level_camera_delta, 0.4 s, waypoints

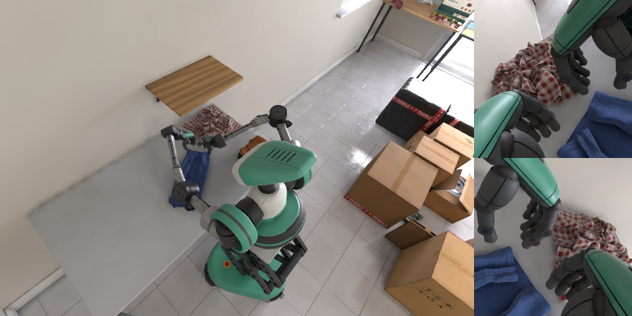R -45 1144 883, -10 99 -4, -36 1 93, 35, tips 14 22 125, 21 72 125, 4 71 125, -13 72 122, -28 74 110. L -147 1139 898, 8 100 -5, -57 0 -82, 35, tips 15 -22 124, 21 -72 125, 4 -72 125, -13 -72 122, -28 -74 110. Base. Camera 1225, 9 80 59, 99 -11 0

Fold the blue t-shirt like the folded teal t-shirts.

R501556501500500500499t500500500i500500500m500500500r500500500l500499500 L500558501500500500501t500500500i500500500m500500500r500500500l500500500 B500500500
